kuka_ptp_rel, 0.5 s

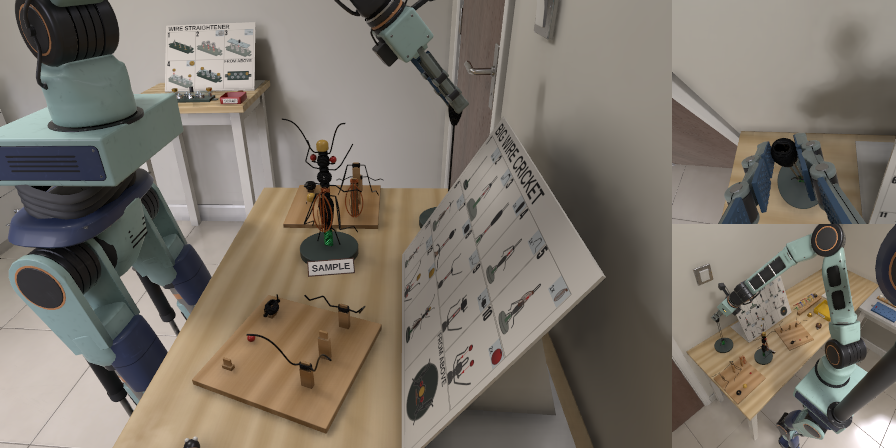R joints 25 34 45 115 80 -16 82, 631 135 264, 62 19 -76, 30 -96 0, 26. Torso joints 427. Base. Camera 532 -727 489, -12 86 -49, 99 12 -5

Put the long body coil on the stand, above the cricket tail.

PTP_REL {A1 0.35, A2 3.28, A3 0.60, A4 0.18, A5 -8.36, A6 -1.85, A7 6.56}
GRIP(0.0)
